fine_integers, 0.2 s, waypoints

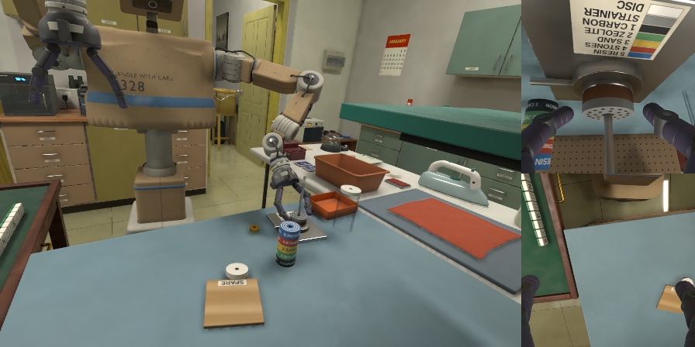R 436 -122 353, 0 0 -100, 0 100 0, 126, tips 0 -74 146, 0 74 147. L 459 393 53, 69 15 -71, -22 98 0, 66, tips 0 42 146, 0 -41 147. Base. Camera 1049 39 425, -88 33 -35, 32 94 8
43611,-12151,35333,-9,31415,-33,12610,0,-7439,14612,0,7364,14673,45896,39342,5256,-2598,23486,1006,6617,0,4158,14554,0,-4119,14657,0,0,0

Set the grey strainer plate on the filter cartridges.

43639,-12155,35304,-9,31418,-36,12610,0,-7437,14613,0,7361,14675,45888,39338,5264,-2601,23484,1008,5393,0,3258,14554,0,-3219,14657,0,-11,-4
